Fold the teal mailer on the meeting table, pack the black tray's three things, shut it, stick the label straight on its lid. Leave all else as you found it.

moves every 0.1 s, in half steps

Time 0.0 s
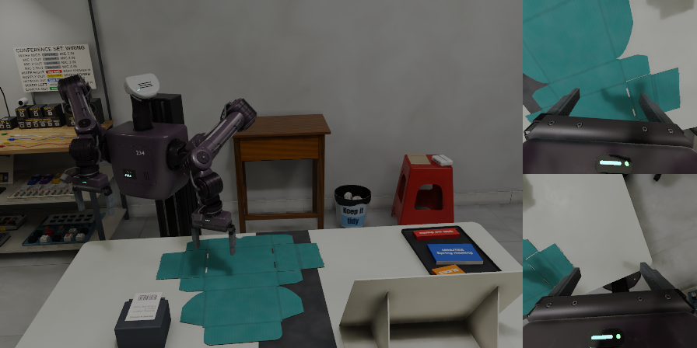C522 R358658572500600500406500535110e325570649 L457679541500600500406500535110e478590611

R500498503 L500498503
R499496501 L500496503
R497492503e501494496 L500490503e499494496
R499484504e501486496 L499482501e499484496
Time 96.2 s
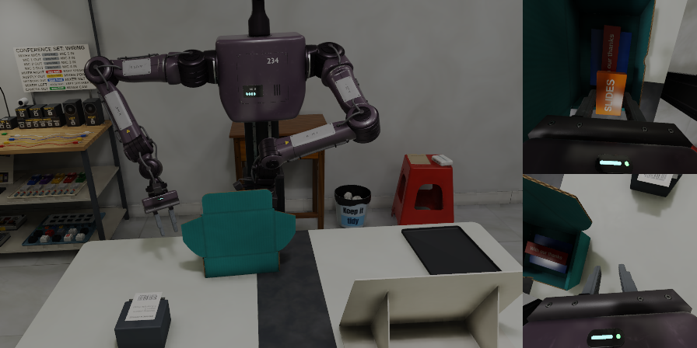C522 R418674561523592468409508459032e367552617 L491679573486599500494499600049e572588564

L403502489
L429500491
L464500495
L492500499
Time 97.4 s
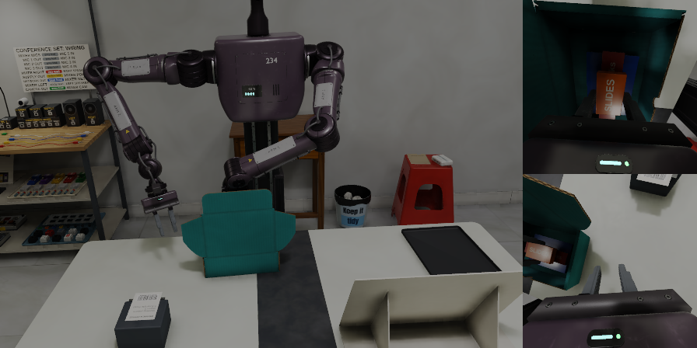C522 R418674561523592468409508459032e367552617 L474695571500600500494500600049e543595567

L504516502500500502510
L504506502500500500509
hold
hold
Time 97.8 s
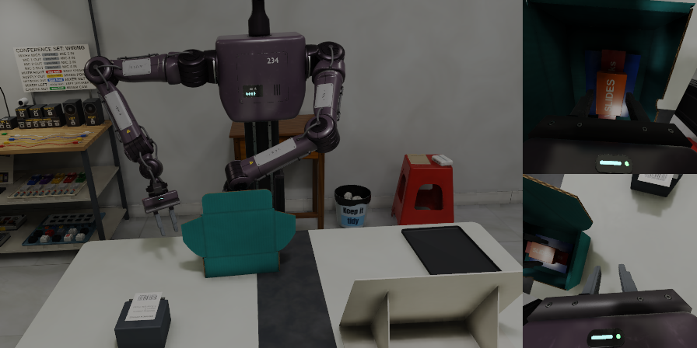C522 R418674561523592468409508458032e367552617 L475697571501600500494500600059e542596568

hold
hold
hold
hold
hold
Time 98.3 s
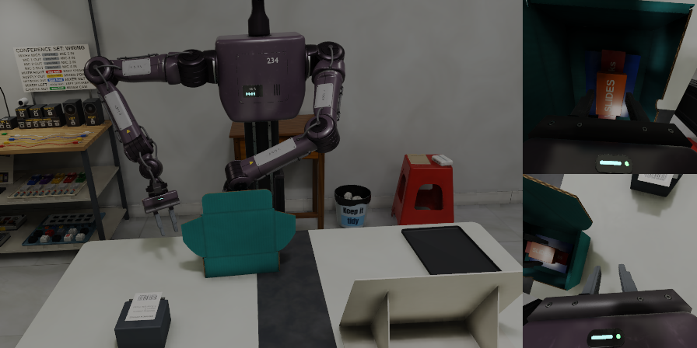C522 R418674561523592468409508458032e367552617 L475697571500600500494500600058e542596568

hold
hold
hold
L504500502
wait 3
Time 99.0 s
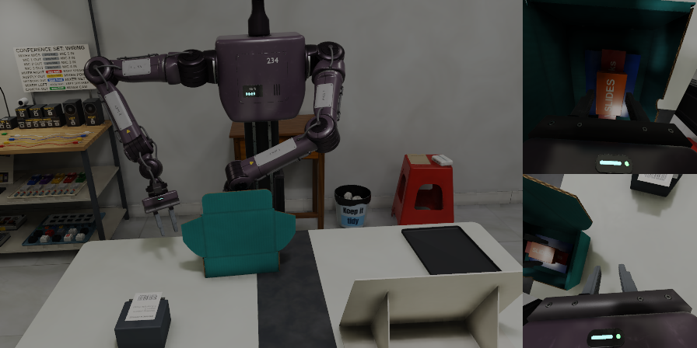C522 R418674561523592468409508458032e367552617 L475697571500600500494500600058e543596568

L502456502e505482484
L508414503500498502500e520468473
L532404506498494506500e554466472
L562414509495488510478e583454468
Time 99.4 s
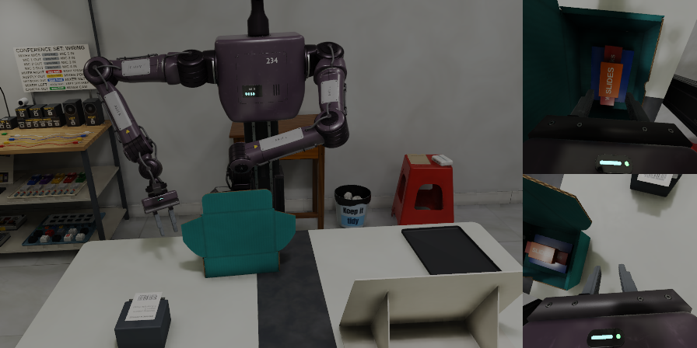C522 R418674561523592468409508458032e367552617 L479680571497600498491501600058e549591563

L589440511495482516500e622458481
L609464514494476522500e658474510
L615478517494474524500e674480539
L611482516494474524500e671476567
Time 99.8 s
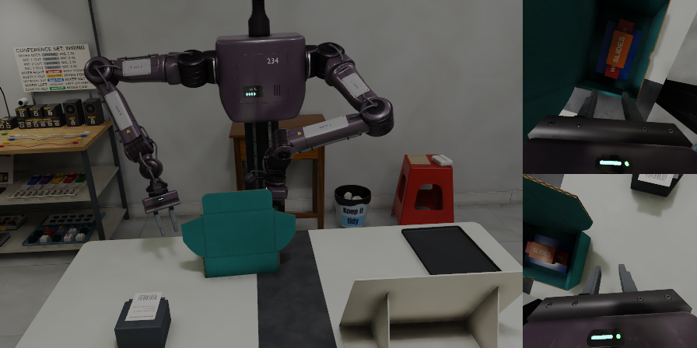C522 R419674561523592468409508458032e367552617 L502672574482598492473503596037e582584565

L591484515494474526500e654470586
L569488513492474523500e624470590
L540492507495482514500
L512496503498494506500
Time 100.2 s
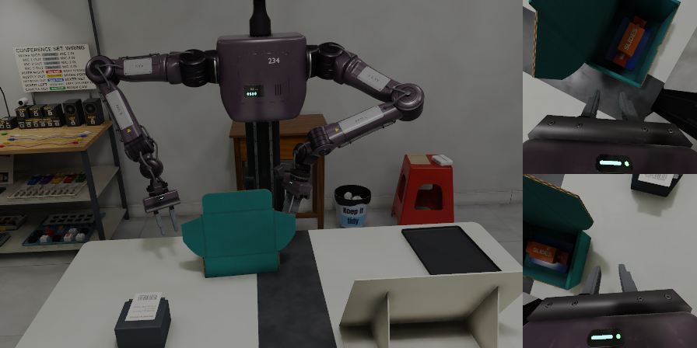C522 R419674562523592468409508458032e367552617 L515670576471594484458502591036e608578581

hold
hold
hold
hold
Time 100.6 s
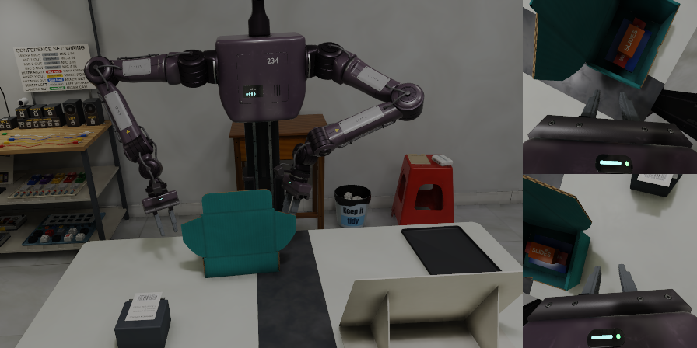C522 R418674561523592468409508458032e367552617 L514670576470594484458502591036e608578582

L504500504
L504500504
hold
hold
hold
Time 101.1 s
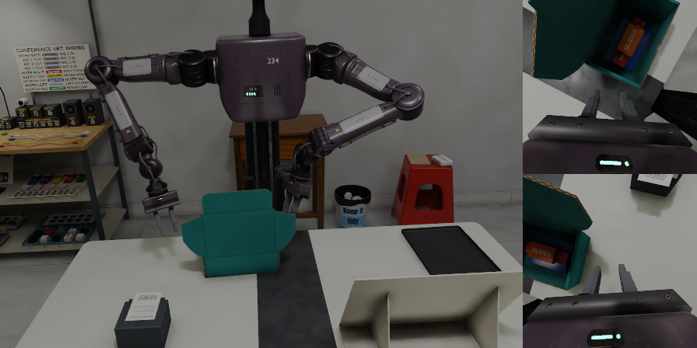C522 R418674561523592468409508458032e367552617 L515670576470594484458502591036e608578582

B498499500
B490495499
B478489499
B466483499
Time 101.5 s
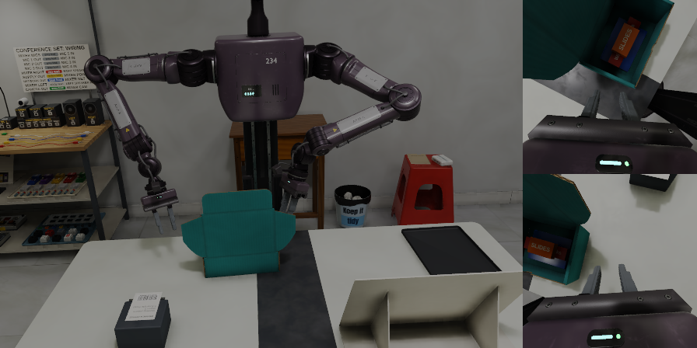C522 R415674567522592469409508459032e364552622 L512671581470594485458501591036e606578587

B457478498
B450475497
L498500502 B447473498
B446472498
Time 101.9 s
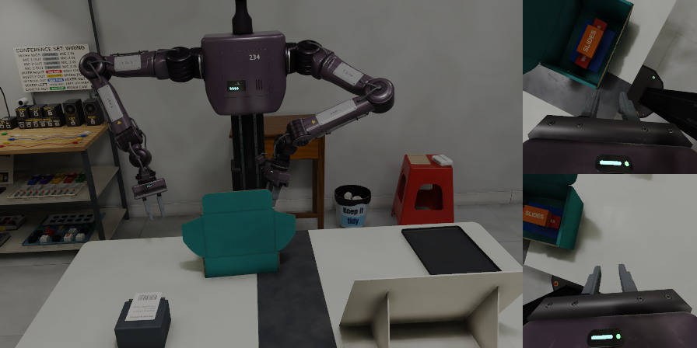C522 R401674590522592468409508459032e352552644 L497670604470594484459502591036e593578606

B448474498
B454477498
B462480498
B471485499
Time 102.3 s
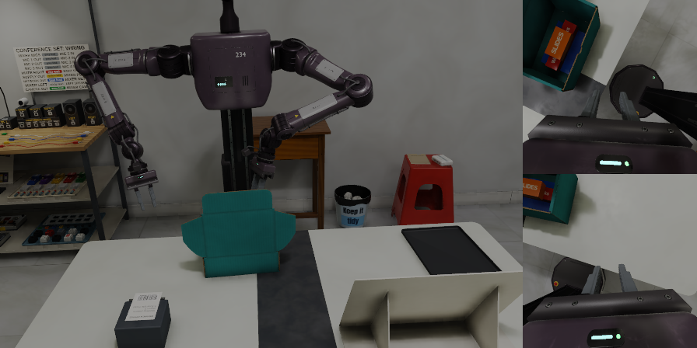C522 R390674608522592468409508460032e339552664 L487670621470594484459502591036e581578626

B482491499
B493497500
hold
hold
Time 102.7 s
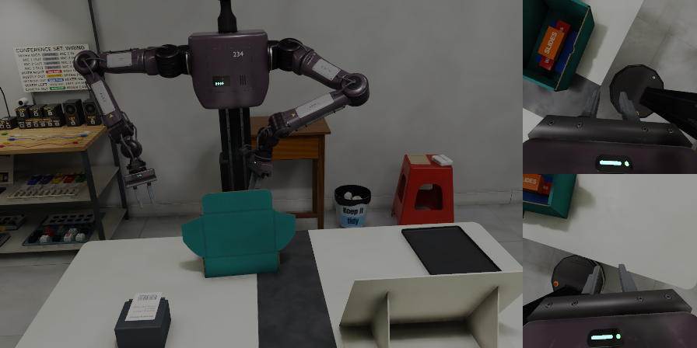C522 R388674612522592468409508460032e337552669 L485670625470594485459502591036e578578630

hold
hold
hold
hold
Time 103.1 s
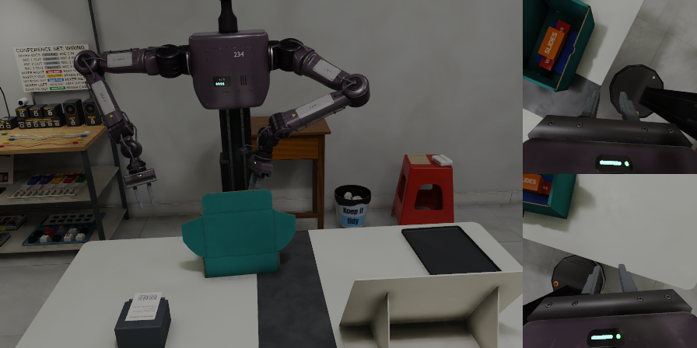C522 R388674612522592468409508460032e337552669 L484670625470594485459502591036e578578630

hold
hold
hold
R524484473498484500504 L522488471500504502500
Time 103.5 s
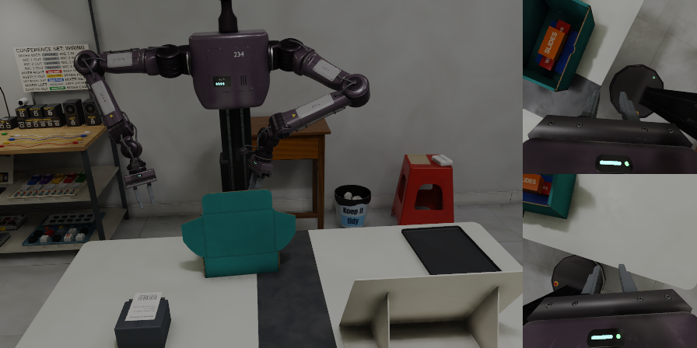C522 R388674611523592469409508458032e337552669 L485670624470594485460502592036e578578630

R545470447496466500500 L542474442500510504500
R556462431496462498500 L552468427500512506500
R561460426496462498500 L557468421500510506500
R561458426496460500500 L557466419500510504500
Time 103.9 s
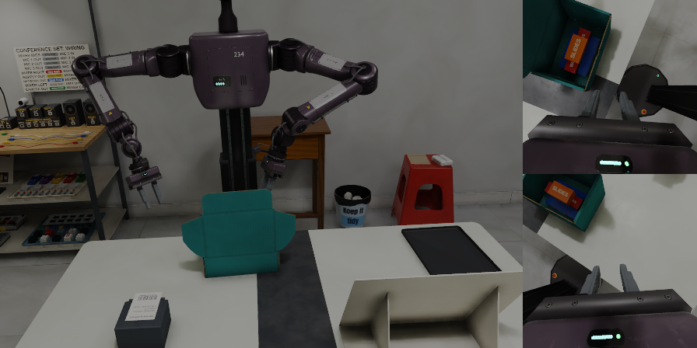C522 R401666595533591474426507433036e338556660 L497663607465593487467501594036e586569636

R561458426496462500500 L555464419500510504500e515462511
R559460425498462500500 L553466421500510506500e512464507
R558460427498462498500 L555466421500510506500
R560458428496462498500 L557466419500510504500
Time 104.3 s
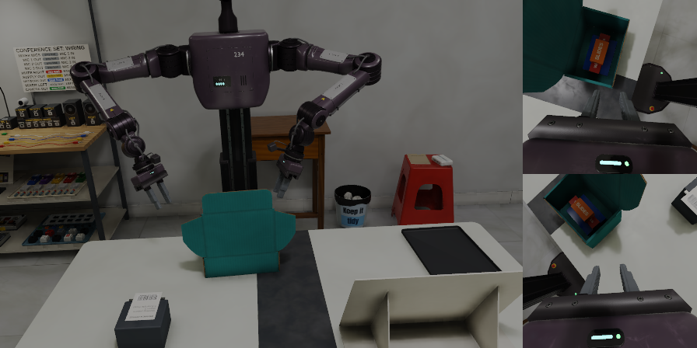C522 R414657578540590483449506415036e342559643 L509656589460591490475499597036e589561638

R561460426496462500500e542496408 L555466419500510504500
R559462423496462500500 L551468419500510504500
R555466421496462500500 L549472417500510504500
R547480417496462498500 L537484410500512504500
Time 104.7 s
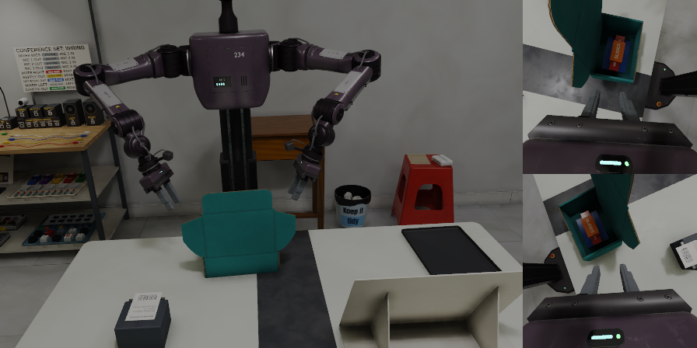C522 R426650560545589493476504403036e352558624 L520650570457590494483499599036e587558635

R539494412496462498500 L524496409500512504500e452496435
R527504425496462500500 L511504423498510506500e452498437
R515508445494466500500 L501508442498508504500
R506504474496480500500 L500506472
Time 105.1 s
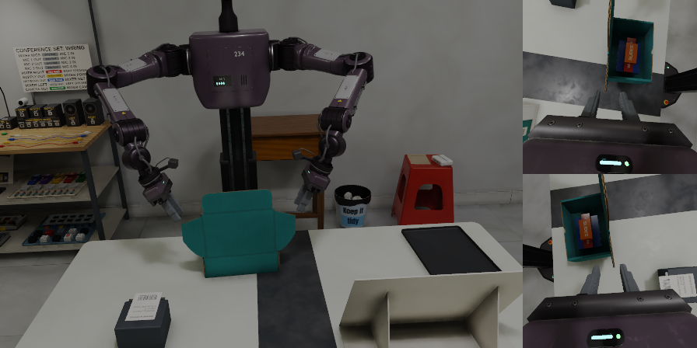C522 R432651545546589503503501400036e369557608 L522651553453588497490498600036e578558623

R500498496 L498498496498502500500
hold
L500498506
hold
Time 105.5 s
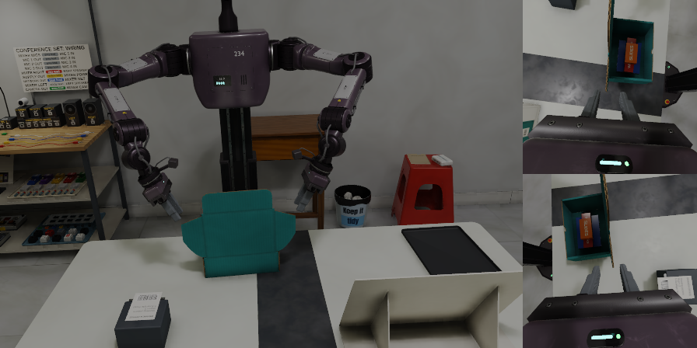C522 R432650545546589503504501400036e370557607 L522651554453588497491499600036e577558622

hold
L498500500
L498500500
hold
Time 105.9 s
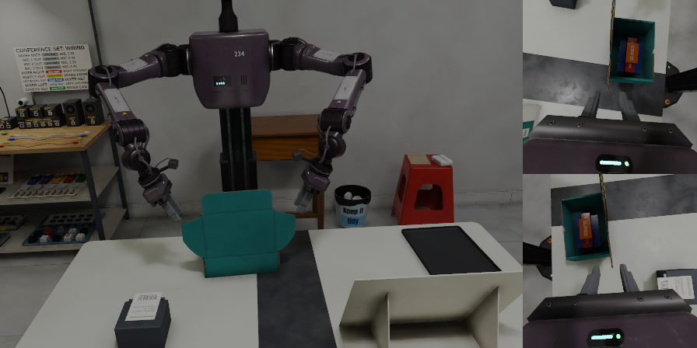C522 R432651545546589503504501400036e370557607 L522651553453588497491499600036e577558622

L498498504
hold
hold
R510516499502494498500 L492516496502504500500
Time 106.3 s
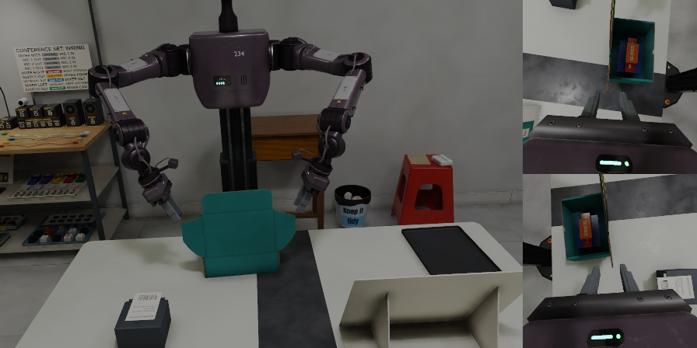C522 R432651545546589503504501400036e370557607 L521652553453588497491499600036e577558622

R518532497502490498464 L482532493504508500464
R520540499502492500500 L478540495502508500500
R518536503 L480536501
R514524507 L486524505500500500500
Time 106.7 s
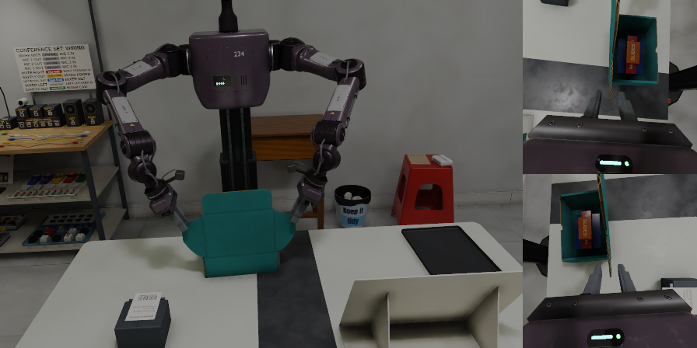C522 R436660544546588507509503400022e377562603 L517660552453588501496497600023e570562617

R508510506 L492512506
R504504506
R502502504 L500500504
hold
hold
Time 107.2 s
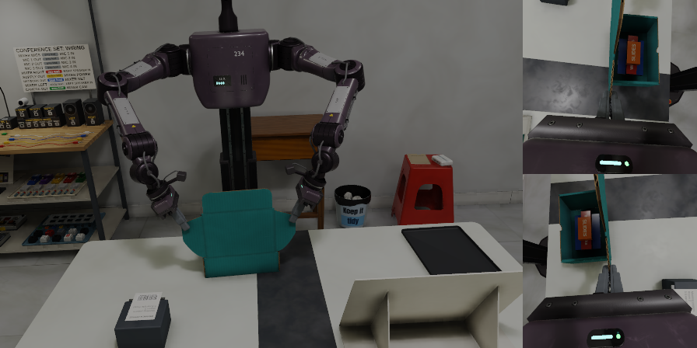C522 R437660544546588506509502400002e378563603 L517661552453588500495497600002e570563617

hold
hold
R501502510500516502500 L497500512500484500500
R501502518500534504500 L497500520500466498500
R503502524498544506500 L494500526500456496500
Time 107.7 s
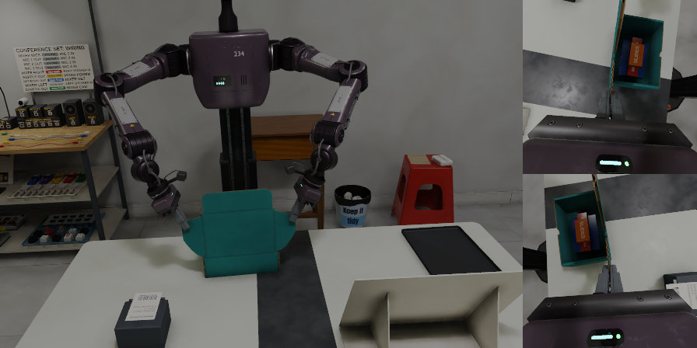C522 R437660546546589501497502400002e373564606 L516661553454589494482498598002e574564621

R504502528500548506500 L492500528500450494500
R506502528500548506500 L490500527500448494500e525506526
R508502527500548508500e477506521 L488500525500448494500
R510502529500550508500e487504511 L484500525500448492500
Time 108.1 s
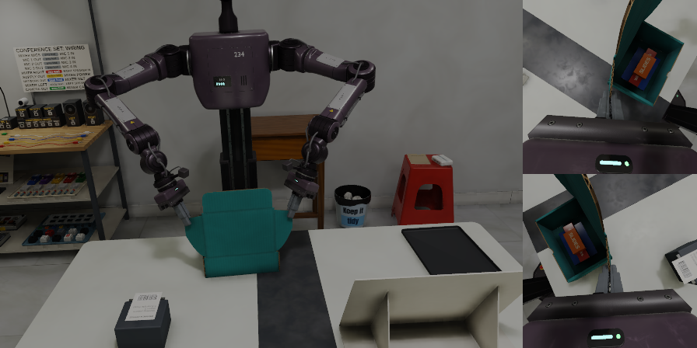C522 R438660551541590483461500408002e363566614 L515661559462589476446499584002e582566630

R512504529500550508500 L482502525500448492500
R514504529500548508500 L481502523500448494500
R514506529502548508500 L481504523502450494500
R516508527502548506500 L479506523502450494500
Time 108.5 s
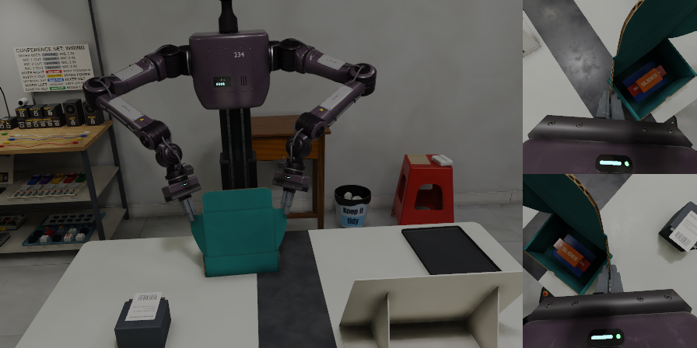C522 R440660556529590468428498430002e361569616 L511661563477590463417502556002e583570631

R518508527502548506500 L477508523504450494500
R518510527504546506500 L477510521504450496500
R521512525504546504500e544520471 L475512521504450498500e454524461
R521514525504546500500e548522473 L475512519504450500500
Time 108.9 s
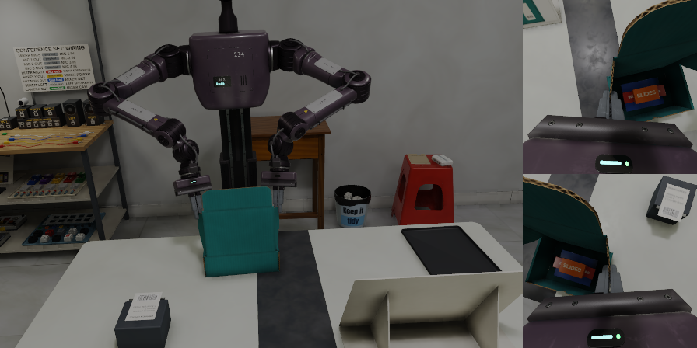C522 R444661560516590459409497458002e366573613 L506661566492590457403502523002e577575626

R521516525504544498500e545526477 L477514519504452502500
R518520529504538496500 L479518521502460504500
R514526531500530494500 L482524525498468506500
R510534537490518493500 L488532531490482505500
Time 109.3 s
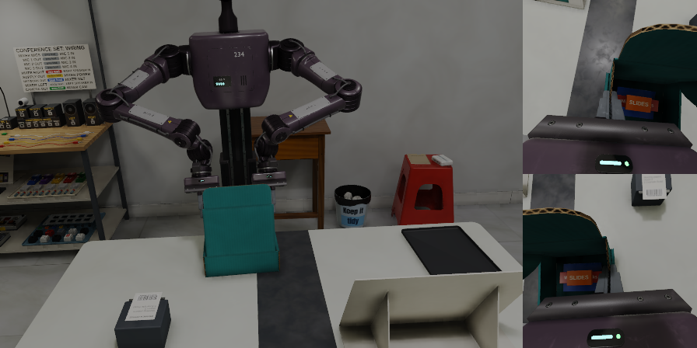C522 R448663564504588452400501493002e372579611 L501664570506588453401499486002e569581622

R506544540484506495500 L492540536482494501500
R502552540482498495500 L494548538480500499500e504500502
R500556536482494497518e502486492 L496552534480504499500e491478479
R498554526484492499500 L498548526484506497500e474474464
